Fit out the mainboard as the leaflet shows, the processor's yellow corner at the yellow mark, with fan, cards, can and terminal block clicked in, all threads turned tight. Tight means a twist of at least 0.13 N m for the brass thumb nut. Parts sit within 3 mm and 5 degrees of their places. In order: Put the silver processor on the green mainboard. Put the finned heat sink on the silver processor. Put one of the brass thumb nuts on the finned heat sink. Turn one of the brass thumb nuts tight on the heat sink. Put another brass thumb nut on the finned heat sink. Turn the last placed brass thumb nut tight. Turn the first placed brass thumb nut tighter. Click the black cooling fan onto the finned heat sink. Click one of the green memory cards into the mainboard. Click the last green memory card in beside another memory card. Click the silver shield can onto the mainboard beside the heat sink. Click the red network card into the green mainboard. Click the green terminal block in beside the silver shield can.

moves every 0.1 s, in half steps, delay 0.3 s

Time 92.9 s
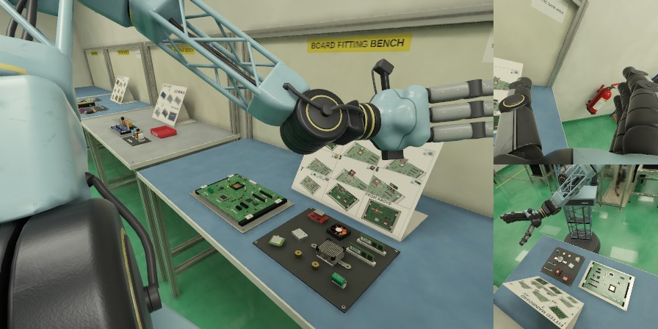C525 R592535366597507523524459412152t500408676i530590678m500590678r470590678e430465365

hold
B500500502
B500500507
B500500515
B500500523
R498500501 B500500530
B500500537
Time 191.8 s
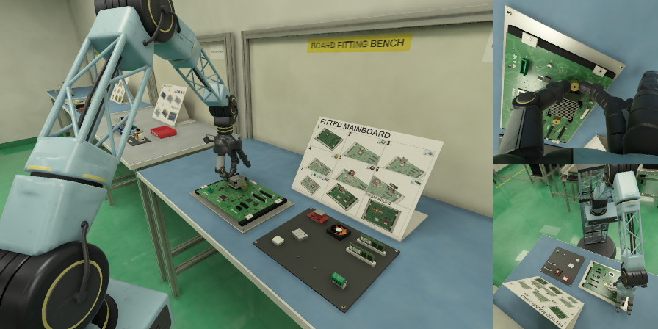C525 R478620491500600500552500585011t500479674i530611668m500514677r470607671e447485400

R499498498500556500500
R499498498498556501500i500504497m500460475r500499500
R499498498498556501500
R500498500500554500500
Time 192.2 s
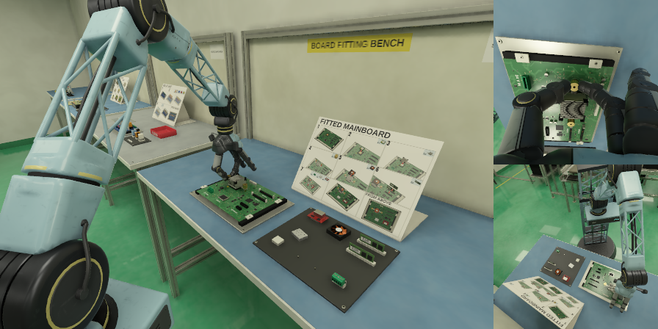C525 R478620491500600500581500558010t500480674i530603673m500513676r470609670e442485402

R500498500500536500500r500495503
Rr500493504
R500498500500502500500
hold
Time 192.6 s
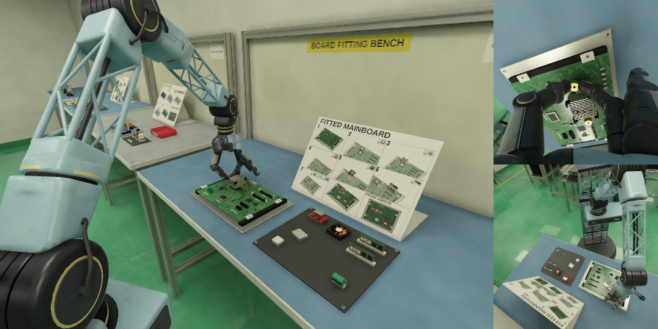C525 R478620491500600500596500527010t500480674i530602674m500513676r470607671e439486403

Rt500521491i500506497m500466481
Rt500508497i500502499m500486494r500501500
Rt500499500i500499500m500500501r500501499
Ri500497502m500501500r500501499
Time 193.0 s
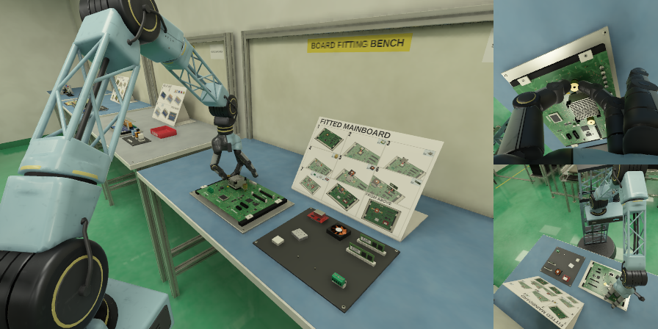C525 R478620491500600500597500526010t500480674i530602674m500513676r470601674e438485403

Rt500499500
Ri500497502m500500499
Rt500497500i500504498m500503499r500505498
Rt500497500
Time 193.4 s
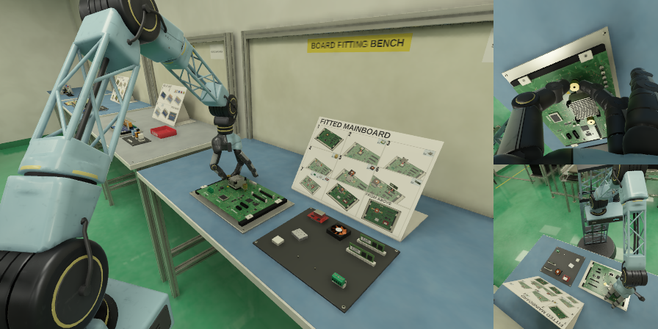C525 R478620491500600500597500526015t500478674i530602674m500516677r470601673e438485403

Rt500497500m500503500r500503498
Ri500509494m500504501r500506496
R500500500500496500500t500499501i500512492m500504501r500508494
R500500500500466500500i500516488r500512491
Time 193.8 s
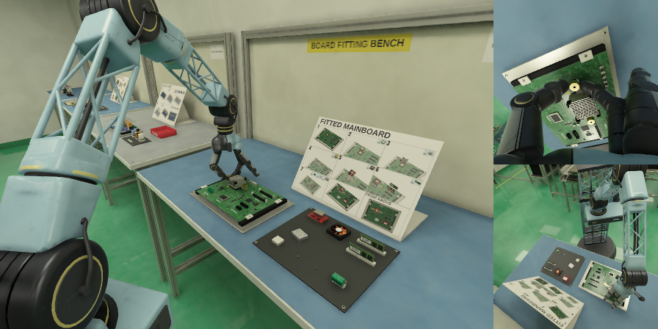C525 R478620491500600500597500526020t500475675i530603673m500518677r470606671e438485403

R500500500500428500500t500501501m500503501r500510492
R500498500500404500500t500501501i500507495r500511491
R500498500500398500500i500505496
R498500501500416500500t500502500i500509492m500497500r500505495
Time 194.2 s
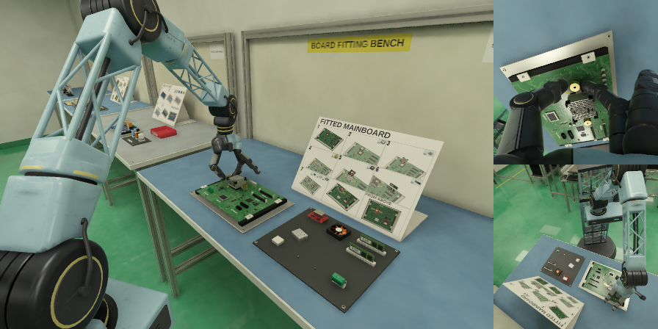C525 R478620491500600500587500549024t500474675i530615665m500522678r470616664e441485402

R500500500500456500500t500505500m500495500
Rt500505500i500505495m500495500
R499500498500500500500t500505500m500495500
R502500499t500499500m500495500r500501500
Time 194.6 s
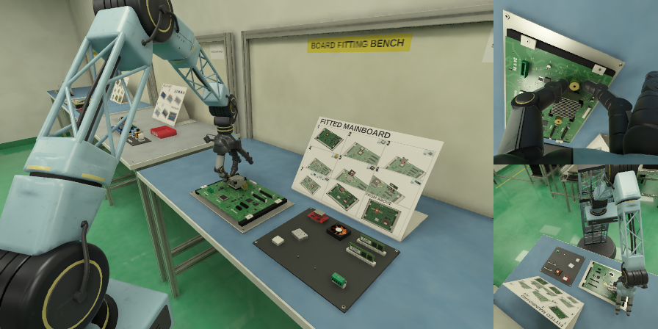C525 R477620491500600500548500588021t500476676i530623659m500521678r470623657e447485400

Rt500499500m500495500
Rm500498500
Rt500512496i500497503m500486494r500496503
Rt500524490i500495505m500470484r500494506
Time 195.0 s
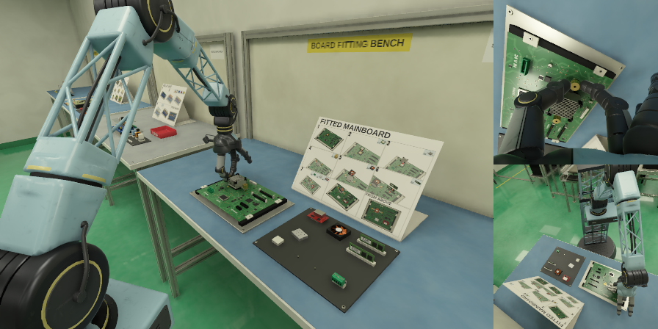C525 R477620491500600500548500588015t500478676i530624657m500516679r470626656e447485400

Rt500533484i500493506m500458473r500493506
R500500500500510500500i500492506r500492506
R500498500500532500500i500492506m500458474r500492506
R500498500501548502500i500492506r500492506
